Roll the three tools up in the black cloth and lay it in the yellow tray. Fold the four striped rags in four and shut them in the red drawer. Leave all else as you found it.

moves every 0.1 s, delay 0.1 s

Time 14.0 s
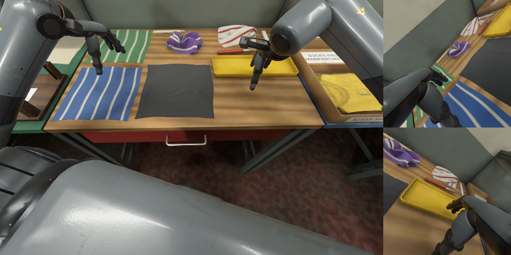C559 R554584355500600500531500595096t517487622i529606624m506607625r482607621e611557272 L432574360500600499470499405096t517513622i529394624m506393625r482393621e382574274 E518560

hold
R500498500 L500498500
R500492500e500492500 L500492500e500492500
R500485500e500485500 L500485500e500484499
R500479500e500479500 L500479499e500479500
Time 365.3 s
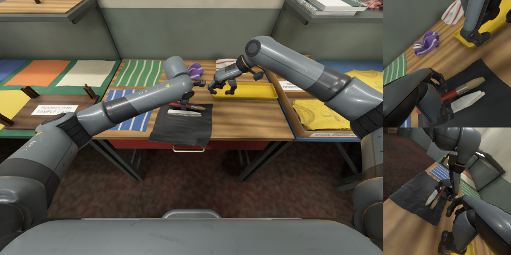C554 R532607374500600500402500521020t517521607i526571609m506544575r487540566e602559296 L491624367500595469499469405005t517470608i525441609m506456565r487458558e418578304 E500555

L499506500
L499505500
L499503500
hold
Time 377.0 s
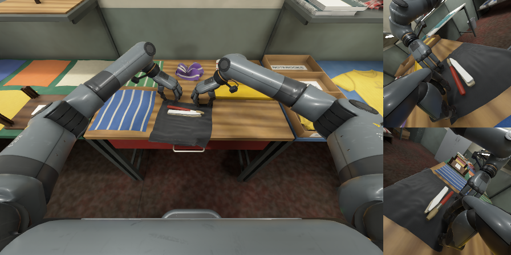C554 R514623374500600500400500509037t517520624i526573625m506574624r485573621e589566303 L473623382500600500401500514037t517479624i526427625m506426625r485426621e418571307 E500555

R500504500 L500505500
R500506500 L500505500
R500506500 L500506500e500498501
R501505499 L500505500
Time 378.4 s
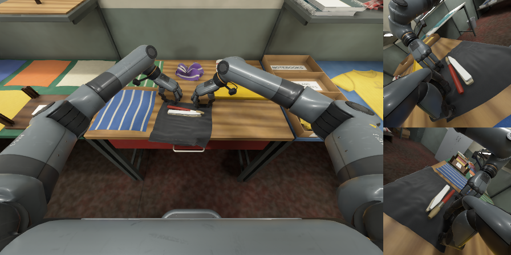C554 R513626375500600500400500509029t517525623i526570624m506572624r485569621e588568304 L473626382500600500401500514029t517474623i526430624m506428624r485431621e418571307 E500555

R499503500t501513497i499491498m500495499r500497500 Lr500502500
Rt500507498i499492498m500495499r500496500 L499503500t501492498i499509498m500504499r500503500
R500502500t500505499i499492499m500495500r500496500 L499503500t500496499i499509498m500504499r500504500
R500502500i499492499m500496500r500496500 L500503500t500497499m500504499r500504500
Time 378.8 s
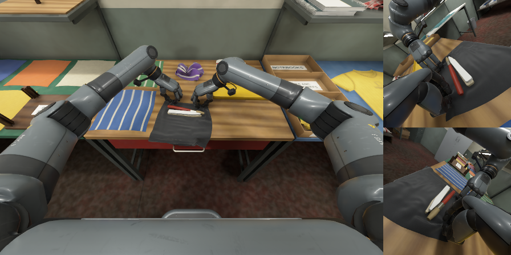C554 R513626374499600500400499509006t518542619i525563623m506565623r486565621e588568304 L474626382501600500401501514005t519457619i525438623m506434623r486435621e419571307 E500555

R500502501t500503500i499493499m500497500r500497500 Lt500497500i500506499m500503500r500504500
R500502501t500504499i499492498m500496499r500496500 L500502500t500497500m500503500
R500502500 Li500506498r500503500
R500502500t500504499i499493498m500497500r500497500 L501503500t500496499i499507498m500503500r500503500
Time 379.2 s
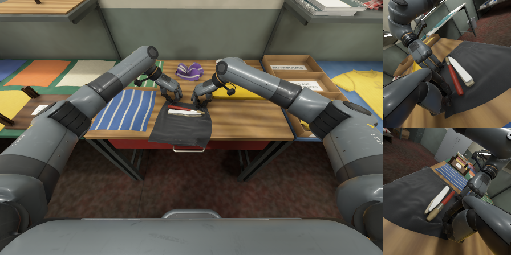C554 R512626375499600500400499509000t518545619i525560623m506561623r486560621e588568304 L475626382501600500401501514000t519455619i525440623m506438623r486439621e419571307 E500555

R500502500i499493498r500498500
R499502501t501504499i499492498m500497500r500498500 L501502500t500495498i499507498m500502500r500502500
Rt501505499r500498500 Lt501494498i499508498m500502500
R499502500t501506498r500498500 L501503500r500501500
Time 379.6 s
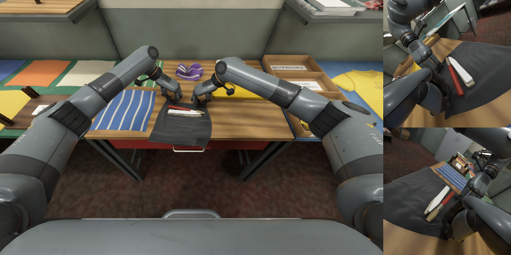C554 R511626375499600500400499509000t518545619i525558623m506558623r486558621e587568304 L475626382501600500401501514000t518456619i525441623m506441623r486442621e419571307 E500555

Ri499492498m500497500r500498500 L502503500m500502500r500501500
R499503500t501507497i499491497r500498500 L502503500t501492498i499508498r500502500
Rm500497499
Rt501508497i499491497r500498500 L501503500t501491497i499509498m500502500r500502500
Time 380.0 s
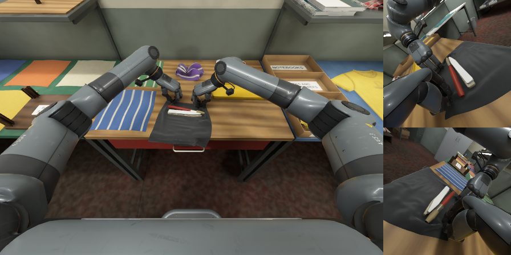C554 R511626375499600500400499509000t517545620i524557624m506556623r487555621e587568304 L475626382500600500401500514000t518456620i524442624m506443623r487444621e419571308 E500555

Li499509497r500502500
Lt502490496i499510497m500502500
Rm500498499 Lm500502499r500502500
Lt502489496
Lm500502499
Rt502509497
Li499510496
Ri499491497
Rm500497499e501491503
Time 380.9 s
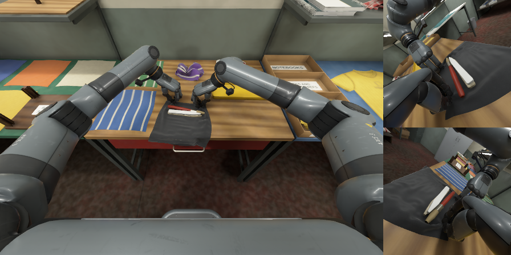C554 R511626375499600500400499509000t517545620i524557624m506556623r487554621e587568305 L476626382500600500401500514000t517456621i524443624m506445623r487447621e419571308 E500555

R499503500r500499500e502481505
Re501478506
Re500480505
Rt502510496i499490496e499485504 L500503500
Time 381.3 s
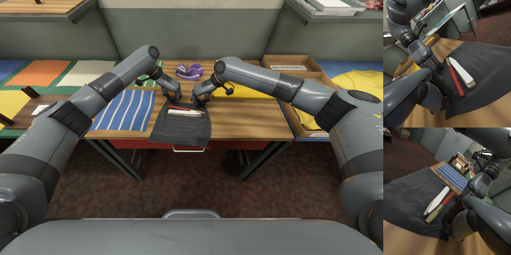C554 R511626375500600500400500509000t517545620i524557624m506556623r487553621e587561306 L476626382500600500401500514000t517456621i524443624m506445623r487447621e419571308 E500555

R501501500 L500502500
R501499501 L500500500
R500497502 L501497501
R499495504m500497499 L501495502
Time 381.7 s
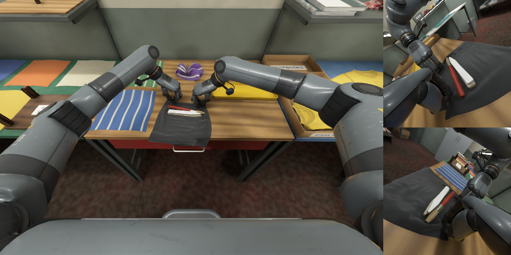C554 R511625375500600500400500509000t517545620i524557624m506556623r487553621e588557307 L475626381500600500401500514000t517456621i524443624m506445623r487447621e419571307 E500555

R499494506 L500494504
R499495509500499500500 L498496506500499500500
R498497512500498500500 L498497508500498500500
R497499514500498500500 L497498511500497500500
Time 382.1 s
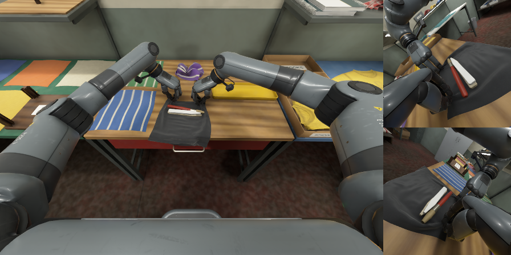C554 R511623378499600500400500508000t517545620i524557624m506556623r487553621e585557308 L475624384500600500401500513000t517456621i524443624m506445623r487447621e421570308 E500555

R497500515500497500500 L497499512500496500500
R496500517501497499500 L497499512501496500500
R496499517501497499500 L496499513501496500500
R496499517500497500500 L495500513500496500500
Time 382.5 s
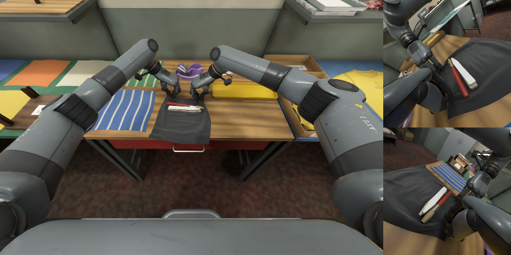C554 R509623385500600500400500504000t517545620i524557624m506556623r487553621e577558311 L474623389500600500400500507000t517456621i524443624m506445623r487447621e424568310 E500555

R496500518500497500500 L496500513500496500500
R496500518501497500500 L496500512500496501500
R496499517501497500500 L496499512500496501500
R496492520503498500500 L496500510500497500500
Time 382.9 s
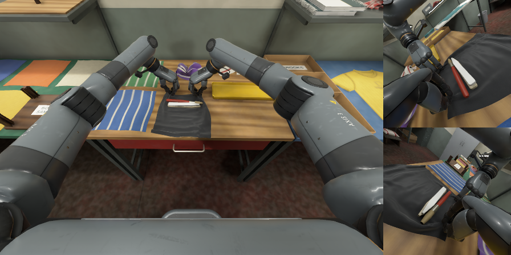C554 R508623392500600500400500499000t517545620i524557624m506556623r487553621e563559314 L472624394500600499400500501000t517456621i524443624m506445623r487447621e430565312 E500555

R497491516e447494499 L497500507501498500500
R500503501499500499500e461499496 L498500504
R502512493e480500498
R502505497e493499500
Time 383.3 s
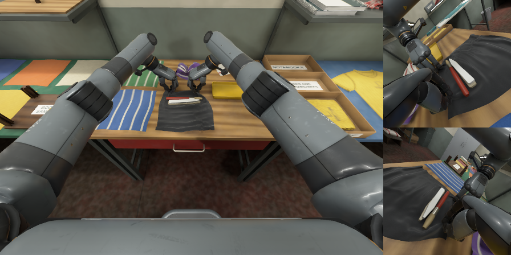C554 R507622396499600500400499497000t517545620i524557624m506556623r487553621e543556315 L471623397500600500400500498000t517456621i524443624m506445623r487447621e436562314 E500555

hold
R500500500
L500500500
hold
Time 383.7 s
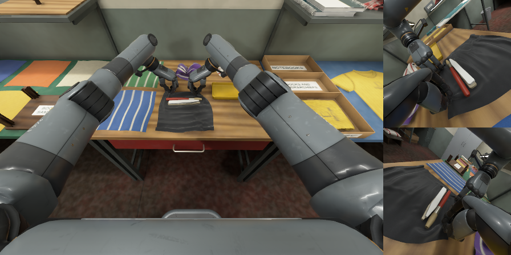C554 R507624395500600500400500497000t517545620i524557624m506556623r487553621e541556314 L471624397500600500400500499000t516456621i524443624m506445623r487447621e436562314 E500555

hold
hold
hold
hold
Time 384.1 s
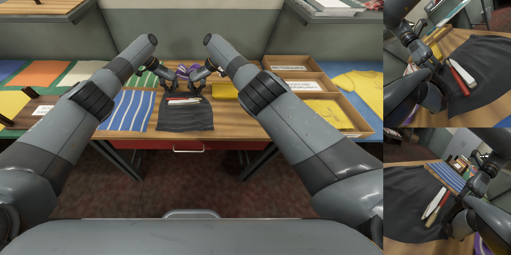C554 R507624395500600500400500497000t517545620i524557624m506556623r487553621e540556314 L471624397500600500400500499000t516456621i524443624m506445623r487447621e436562314 E500555

hold
hold
hold
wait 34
R500499502501500500500e524516501 L500498499501499500500
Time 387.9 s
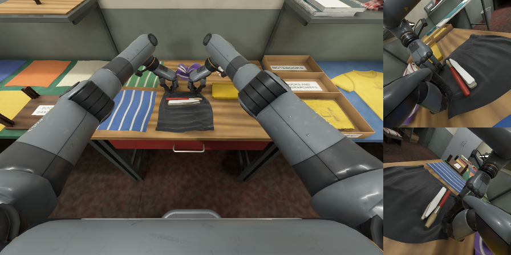C554 R507624395500600500400500497000t517545620i524557624m506556623r487553621e540556314 L471624397500600500400500499000t516456621i524443624m506445623r487447621e437562314 E500555

R500498501503500500500e543530500 L500497498503499500500
R501499496504500500500e545531495 L500497497505499500500
R501496495507501501500e541528492 L500495496506499500500
R501496494508501501500 L499495494508499500500
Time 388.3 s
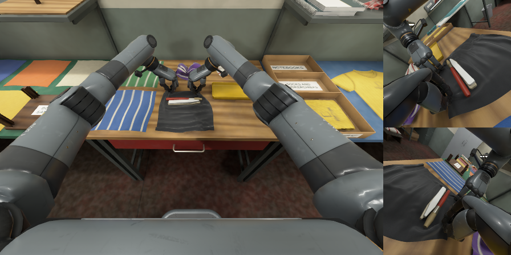C554 R507623396500600504400501497000t517545620i524557624m506556623r487553621e554565313 L471623397500600505400500497000t516456621i524443624m506445623r487447621e428565312 E500555

R501495494508502501500 L500495494509500499500
R501496494508502500500 L500496493508500499500
R501497493508501500500 L501496493508500500500e477504488
R501497493508501500500 L501497493508500500500
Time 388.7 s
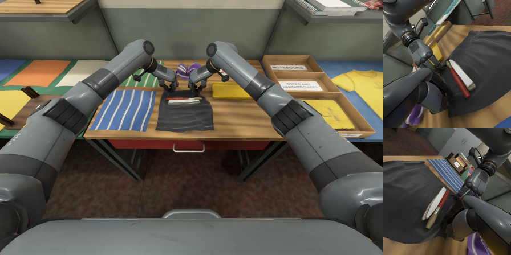C554 R507621394500599516400500500000t517545620i524557624m506556623r487553621e568574309 L471621395500599517400500497000t516456621i524443624m506445623r487447621e417570307 E500555

R501497493509501501500 L500497492508500499500
R500497492509501501500 L500497491508500499500
R500497492508501501500 L500496491509500500500
R501498492508501501500 L500497491508500500500
